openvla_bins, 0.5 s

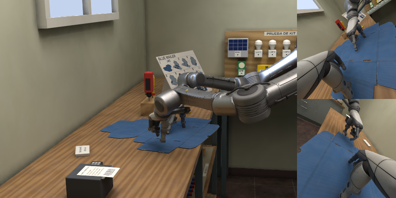R 129 136 1970, 3 98 21, -66 18 -73, 77, tips 9 -12 132, 15 115 133, 6 47 81, -11 44 71. L 46 161 1768, -2 93 37, 30 36 -89, 24, tips 15 -23 122, 17 -79 124, 7 -47 80, -11 -43 71. Base. Camera 566, -3 -98 -21

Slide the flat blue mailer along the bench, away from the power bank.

157 129 120 128 105 123 155 129 130 128 129 125 129 128 128 128 128 128 128 128 128 128 128 128 128 60 128 128 128 128 128 128 128 128 128 128 128 128 128 128 128
